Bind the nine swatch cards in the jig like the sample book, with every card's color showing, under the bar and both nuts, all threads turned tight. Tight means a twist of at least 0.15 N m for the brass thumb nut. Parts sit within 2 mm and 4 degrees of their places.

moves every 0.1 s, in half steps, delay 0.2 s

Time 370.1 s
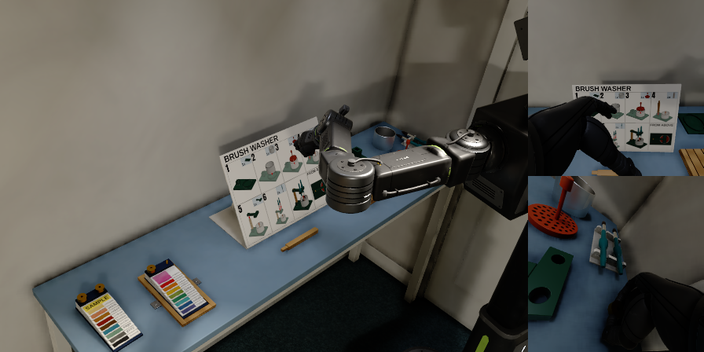C535 R709786702500600500478500598010t514523591i515554592m505536558r491534553l483533547e736695626 L554703579539581544588482456081t512511603i520411604m505410606r492466555l482467550e556656473

Rm500500497r500500498l500500498
hold
R501496496
R501494496m500501499r500501498l500501499
R501484498
R501474498
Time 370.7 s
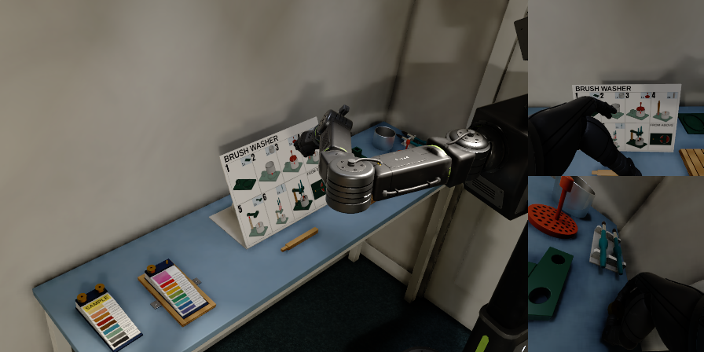C535 R709786702500600500478500598010t514523591i515554592m505536554r492534550l482533544e736695626 L554703579539581544588482456081t512511603i520411604m505410606r492466555l482467550e556656473

R500454493
R499434482
R498408463t500505497r500501499l500501499e583442492
R493388445e595426483
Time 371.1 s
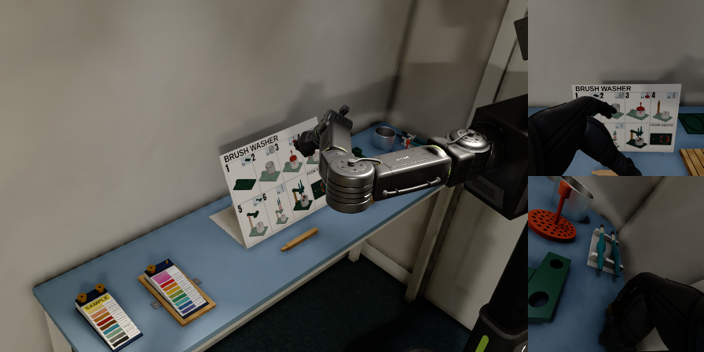C535 R709783702500600500478500598010t514523591i515554592m505537553r492535548l482534544e740693626 L554703579539581544588482456081t512511603i520411604m505410606r492466555l482467550e556656473

R492374427
R490368413
R490374410
R489386417
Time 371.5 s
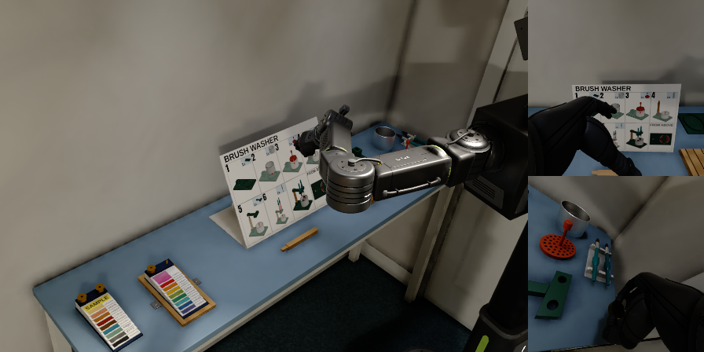C535 R708766695500600501478499598010t514523590i515554592m505537553r492535547l481535543e755682623 L554703579539581544588482456081t512511603i520411604m505410606r492466555l482467550e556656473

R493412435
R495440456
R496466475
hold
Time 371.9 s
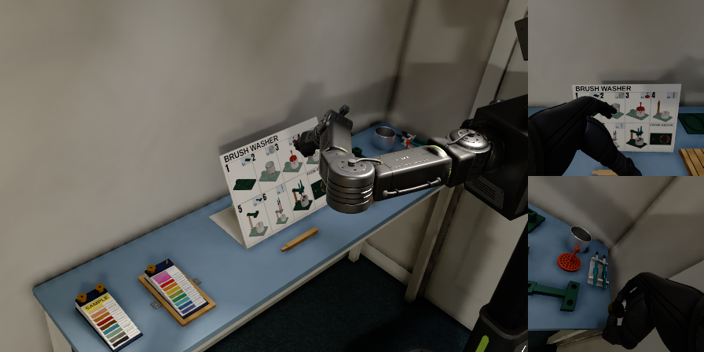C535 R707746681500600501478499598010t514523590i515554592m505537553r492536547l481535543e767670617 L554703579539581544588482456081t512511603i520411604m505410606r492466555l482467550e556656474

hold
R502498497
hold
hold
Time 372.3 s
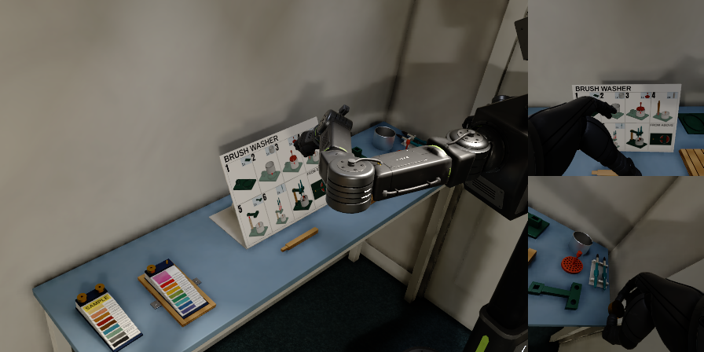C535 R706742679500600500478500598010t514523590i515554592m505537553r492536547l481535543e769668616 L554703579539581544588482456081t512511603i520411604m505410606r492466555l482467550e556656474

hold
hold
B500504501
B500510503
B501517505
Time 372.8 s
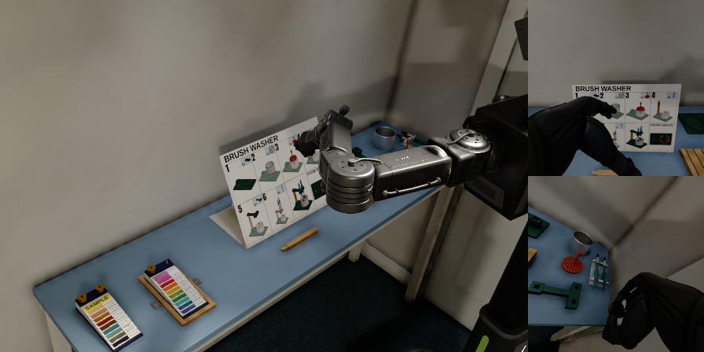C535 R706742678500600500478500598010t514523590i515554592m505537553r492536547l481535543e769668616 L554703579539581544588482456081t512511603i520411604m505410606r492466555l482467550e556656474

B501524507
R494496495 B501532509
B501538511
B501544513
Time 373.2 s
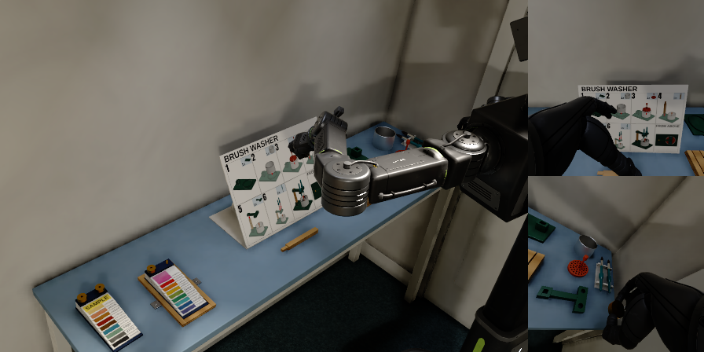C535 R699743676500600500477500597010t514523590i515554592m505537553r492536547l481535543e762668614 L548703575538581544589482457081t512511603i520411604m505410606r492466555l482467550e551656469

B501549514
B501554516
B502558517
B502562518
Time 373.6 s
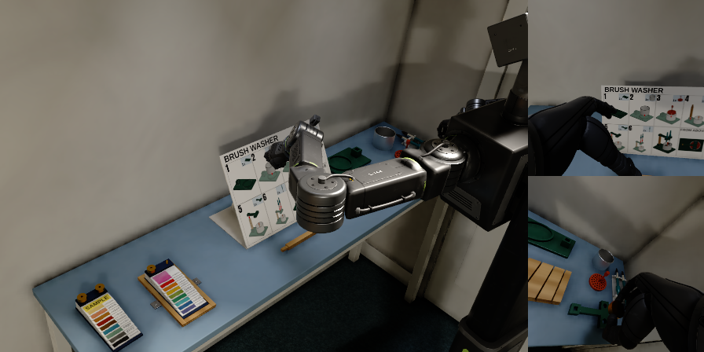C535 R680743668500600500474500596010t514523590i515554592m505537553r492536547l481535543e743668608 L532703562536581546590482460081t512511603i520411604m505410606r492466555l482467550e537656455

B501565519
Rt500503499r500501499 B501567520
B502569520
B502570520
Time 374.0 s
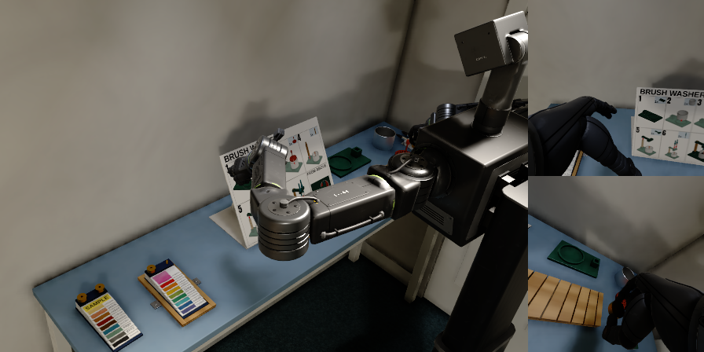C535 R651743655500600500469500595010t514523590i515554592m505537553r492536547l481535543e716668598 L509703542534581547592482464081t512511603i520411604m505410606r492466555l482467550e518656434

B501570520
B501569520
B501567520
B501565519
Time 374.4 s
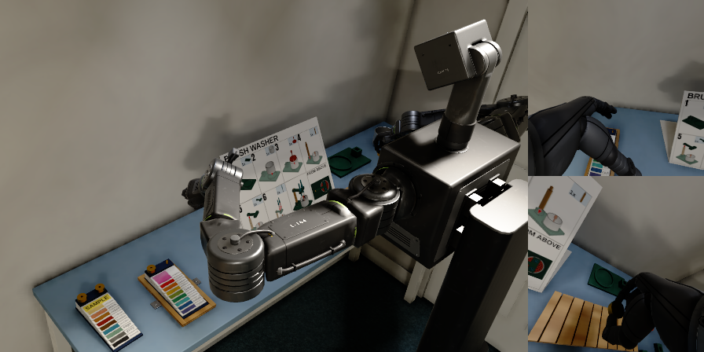C535 R614743636500600500463500593010t514523591i515554592m505537553r492536547l481535543e686668584 L479703513531581550594482471081t512511603i520411604m505410606r492466555l482467550e499656409

B501562518
B502559517
B502554516
B501549515
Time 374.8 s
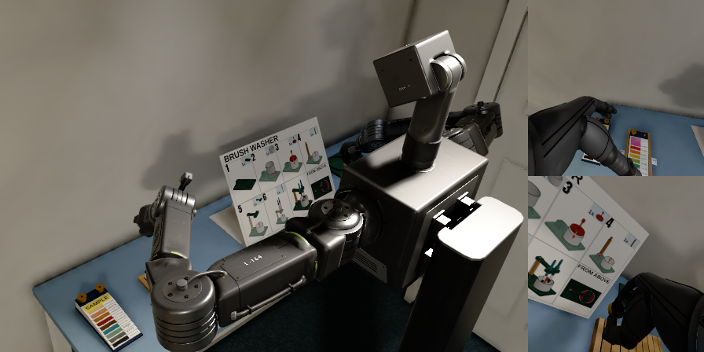C535 R583742617500600500457500590010t514523591i515554592m505537553r492536547l481535543e658668570 L456703487528581551595482476081t512511603i520411604m505410606r492466555l482467550e481656384

B501544513
B501538511
B501531509
B501524507
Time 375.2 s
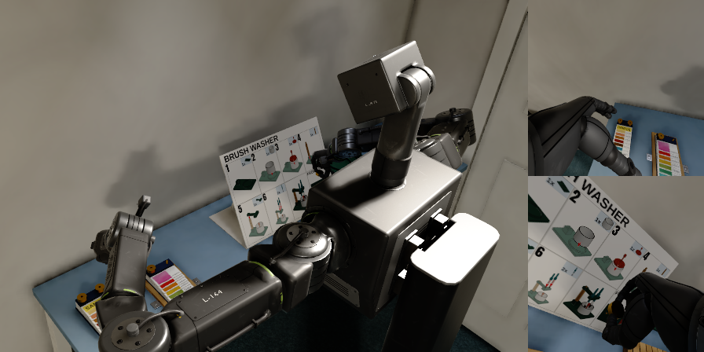C535 R560742602500600500453500588010t514523591i515554592m505537553r492536547l481535543e637668558 L439703466526581553596482480081t512511603i520411604m505410606r492466555l482467550e469656365

B501518505
B500511503
hold
hold
